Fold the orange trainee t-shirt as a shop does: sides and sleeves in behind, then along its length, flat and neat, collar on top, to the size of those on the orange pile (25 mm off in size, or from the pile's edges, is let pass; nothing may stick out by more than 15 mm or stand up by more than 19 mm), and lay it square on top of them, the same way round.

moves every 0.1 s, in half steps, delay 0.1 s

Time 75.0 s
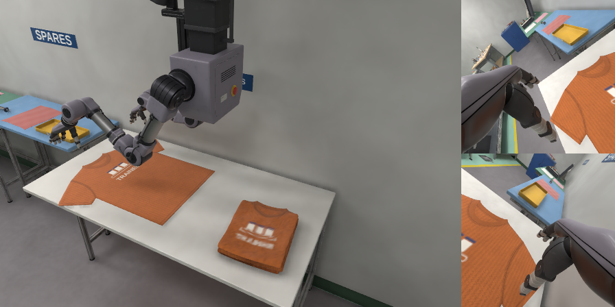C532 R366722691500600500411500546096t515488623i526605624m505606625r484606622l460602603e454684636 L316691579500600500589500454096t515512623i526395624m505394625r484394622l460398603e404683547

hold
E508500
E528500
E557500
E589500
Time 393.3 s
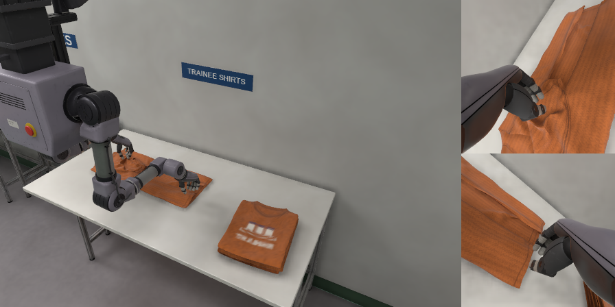C532 R449751571500600500546500589020t515530624i522565625m505564625r488564622l468565609e391691485 L352748637493600497412492452012t515467625i522440625m505439625r488439621l469438609e308689553

hold
L500500500
R501500502t500499500m500502500r500501500l500501500 L498500501t500501500i500499500r500499500l500499500
R506496515500496500500 L503498507498500495500
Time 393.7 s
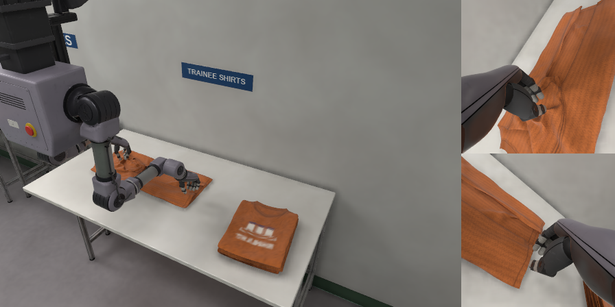C532 R449750571500600500546500589020t515530624i522565625m505564625r488564622l468565609e391691485 L352748637493600497412492453012t515467625i522440625m505439625r488439621l469438609e308689554

R513492529500490500500t500498500i500502500m500502500r500502500l500502500 L507494516496500491500t500502500i500498500m500499500l500499500
R517488543500488500500t500498500m500502500r500502500l500502500 L511492524499500494500t500502500i500498500m500498500r500498500l500498500
R517488547500486500500t500498500r500502500 L515492524503502497500l500499500
R515488553500484500500t500497500i500503500m500503500r500503500l499503500 L519492524504502498500t500503500i500497500m500496500r500497500l499497500
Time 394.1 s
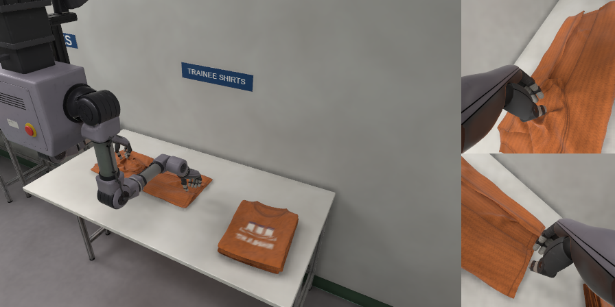C532 R452749578500600500540500592024t515528624i522566625m505567625r487567622l468567609e397691492 L354747640497600496412496453016t515469625i522437625m505438625r488437621l468436609e308688558

R512488558500482500500t500498500i500502500m500501500r500502500l500502500 L523490527504502498500t500501500i500499500m500498500r500499500l500499500
R511484565500480500500t500496500i500504500m500504500r500504500l499504500 L526488530504500498500t500504500i500496500m500496500r500496500l499496500
R509484566500480500500t500498500i500501500m500501500r500501500l500501500 L528488529504500498500t500501500i500499500m500499500r500499500l500499500
R504486564500480500500t500495500i500504500m500504500r500504500l499504500 L527490527t500505500i500496500m500496500r500496500l499496500
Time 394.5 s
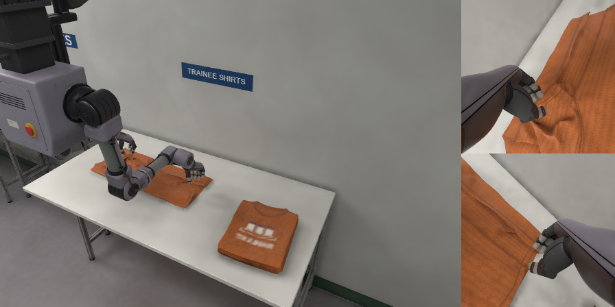C532 R454746591500600500526500596031t515524624i523570625m505570625r487570622l467571609e403689504 L359745646499600498412498453022t515471625i522435625m505434625r488434621l468434610e313686563

R500486564500480500500t500498500i500501500m500501500r500501500l500501500 L530490528502502499500t500501500i500499500m500499500r500499500l500499500
R498486564500480500500t500496500i500504500m500505500r500505500l499504500 L533490529t500504500i500496500m500496500r500496500l499496500
R497488563500478500500t500499500i500501500m500501500r500501500l500501500 L536490528t500501500i500499500m500499500r500499500l500499500
R491488563500480500500t500496500i500504500m500504500r500504500l499504500 L539490524t500504500i500496500m500496500r500496500l499496500
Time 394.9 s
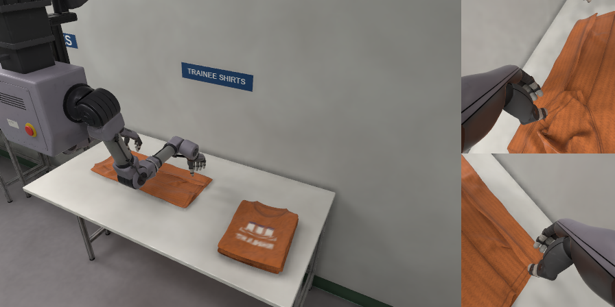C532 R454743605500600499511500599037t515521624i523573625m505573626r487573622l466574609e408685518 L366743653499600499411499454028t515474625i522432625m505431625r487431622l467431610e319682570

R485488561500482500500t500499500i500501500m500501500r500501500l500501500 L540490522t500501500i500499500m500499500r500499500l500499500
R478490558501482502500t500495500i500505500m500504500r500504500l499504500 L542490516t500504500i500496500m500496500r500496500l499496500
R476492554501482502500t500499500i500501500m500501500r500501500l500501500 L544490516t500501500i500499500m500499500r500499500l500499500
R476492550500484500500t500496500i500504500m500504500r500504500l499504500 L542492512t500505500i500496500m500496500r500496500l499496500
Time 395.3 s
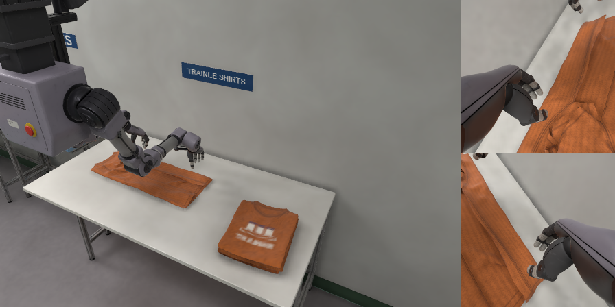C532 R451741618500600499497500600044t515518624i523576625m505576626r487576622l466577610e410679530 L375741657499600499411499454034t515477625i523429625m505428625r487428622l467427610e326678575

R473494547500486500500t500499500i500501500m500501500r500501500l500501500 L540494511t500501500i500499500m500499500r500499500l500499500
R476494539500488500500t500495500i500504500m500504500r500504500l499504500 L535496509t500504500i500496500m500496500r500496500l499496500
R482496530502490499500t500495500i500504500m500504500r500504500l499504500 L527496506t500507500i501494500m500494500r499494500l499494500
R490498517 L517496503t500509500i501492500m500492500r499492500l498493500
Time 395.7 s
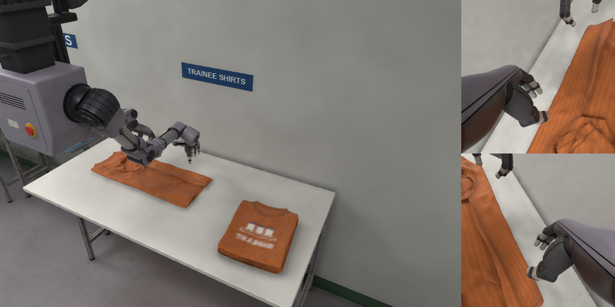C532 R446740627500600499486501599050t515514624i523579625m505579626r486579622l465580610e410674538 L383740659499600499411499454040t515480625i523425625m505425625r487425622l466424610e332673579

R495500504 Lm500494500l499494500
Ri500501500r500501500 L499500498
hold
R502500499 Li500499500r500499500
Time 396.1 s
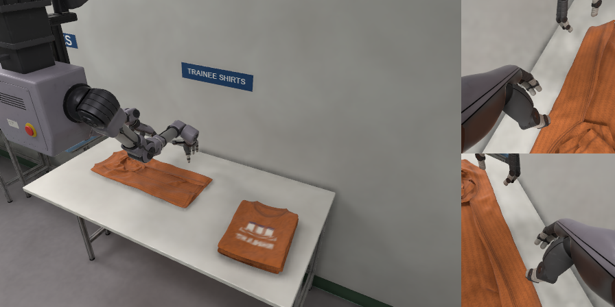C532 R444739629500600500485500599056t514511624i524582625m505582626r486582622l465582610e410673538 L385739659499600499411499454055t515488625i524418625m505418625r486418622l464417610e332673579

B499497502
B498493506
B497489510
B496484513
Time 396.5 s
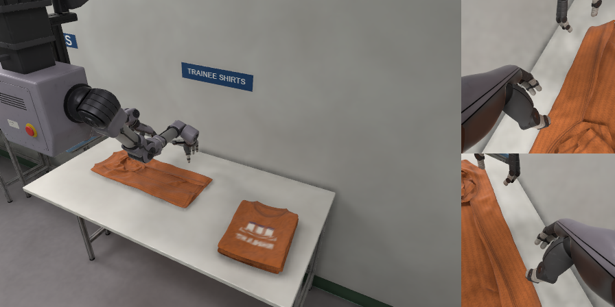C532 R445740629500600500484500599056t514511624i524582625m505582626r486582622l465582610e412673537 L384739658499600499412499453056t515489625i524418625m505418625r486418622l464417610e333673577

B496480517
B495475521
B494471524
B493467528
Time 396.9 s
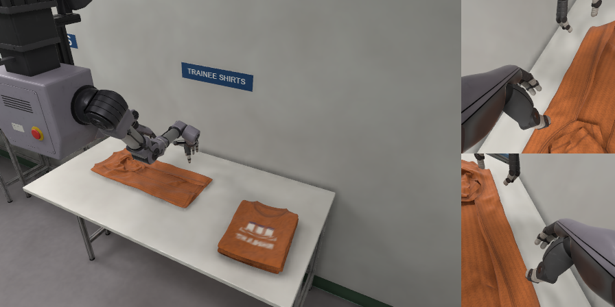C532 R445739628500600500479500598056t514511624i524582625m505582626r486582622l465582610e418673535 L383739655499600499414499448056t515489625i524418625m505418625r486418622l464417610e337673569

B493463531
B492459535
B491456537
B490452541
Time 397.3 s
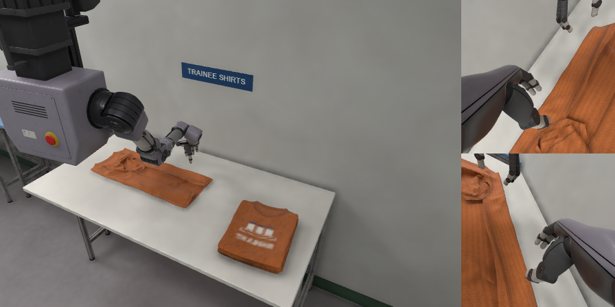C532 R446739627500600500469500595056t514511624i524582625m505582626r486582622l465582610e429673532 L382739648499600499420499440056t515489625i524418625m505418625r486417622l464417610e344673558

B490449543
B490446546
B490443548
B489438552
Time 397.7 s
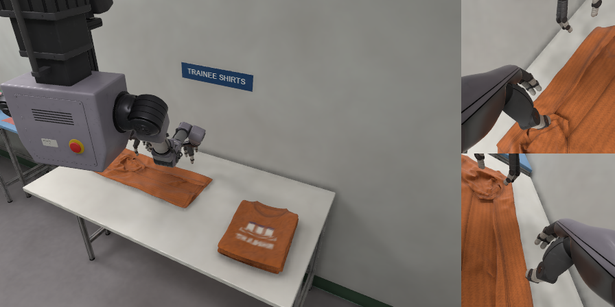C532 R447740626500600500457500590056t514511624i524582625m505582626r486582622l465582610e443673529 L380739638500600499429499430056t515489625i524418625m505418625r486417622l464417610e356673543

B488437553
B488435555
B488432557
B488431557
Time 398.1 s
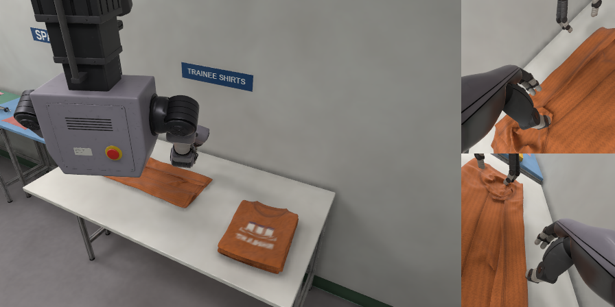C532 R449740625500600500442500582056t514511624i524582625m505582626r486582622l465582610e461673529 L381739625500600499441499419056t515489625i524418625m505418625r486417622l464417610e373673528

L500500502 B487429559
B487428561
B487427562
B488426562
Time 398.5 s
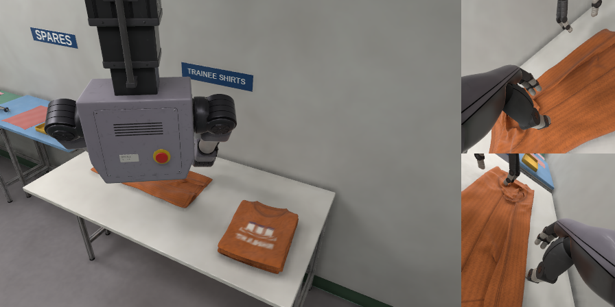C532 R451740624500600500429500570056t514511624i524582625m505582626r486582622l465582610e480673531 L385740612500600499456499410056t515489625i524418625m505418625r486417622l464417610e394673515

B487425563
B487425563
B487425563
B487425563
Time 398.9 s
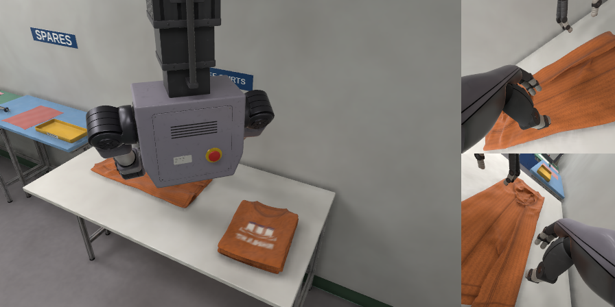C532 R453740623500600500417500555056t514511624i524582625m505582626r486582622l465582610e500673538 L390740599500600499474499403056t515489625i524418625m505418625r486417622l464417610e418673505

R501498503500500500500 B487426562
B488427561
B488428560
B488430559
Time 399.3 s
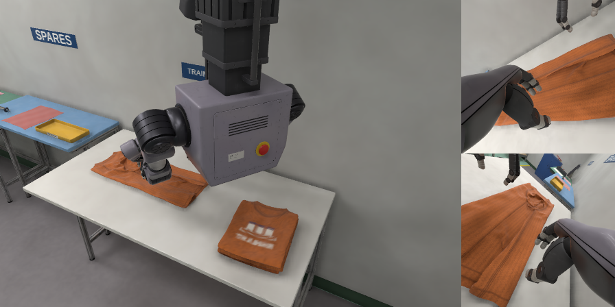C532 R456740624501600500408501539056t514511624i524582625m505582626r486582622l465582610e517673548 L398740588500600499492499400056t515489625i524418625m505418625r486417622l464417610e442673501

B487432558
B488435555
B489438552
B489438552
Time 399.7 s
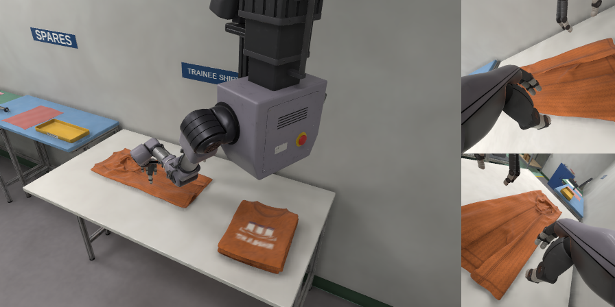C532 R458740624501600500403501523056t514511624i524582625m505582626r486582622l465582610e531673560 L407740579501600499509499400056t515489625i524418625m505418625r486417622l464417610e465673501

B489441550
B489445547
B490449543
B491453540
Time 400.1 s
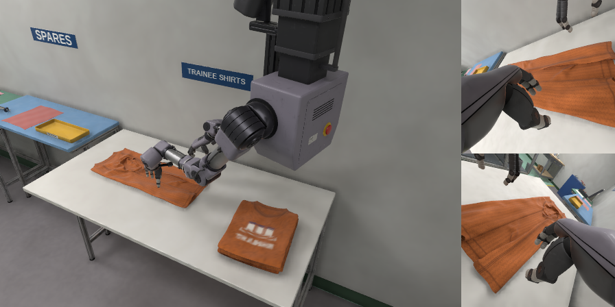C532 R460739625501600500400501508056t514511624i524582625m505582626r486582622l465582610e541673571 L416740573501600499524499403056t515489625i524418625m505418625r486417622l464417610e484673504

B491455538
B492458535
B493463531
B493468527
